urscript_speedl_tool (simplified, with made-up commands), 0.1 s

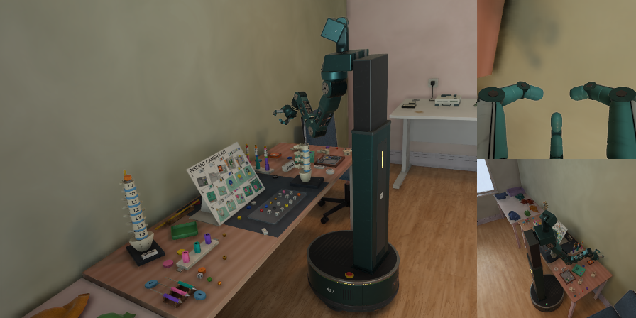R 201 578 2423, -70 31 65, -27 -95 16, 46, tips 0 -31 136, 27 16 136, -27 16 136. Base. Camera 841, -4 33 94, 99 12 0

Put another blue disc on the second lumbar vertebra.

speedl(in_tool([0.061, -0.050, 0.019, 0.10, 0.38, -0.56]), a=5)
rq_move(176)
set_thumb([0.000, 0.000, 0.000])
set_index([0.000, 0.000, 0.000])
set_middle([0.000, 0.000, 0.000])
set_base([0.000, 0.000, 0.00])
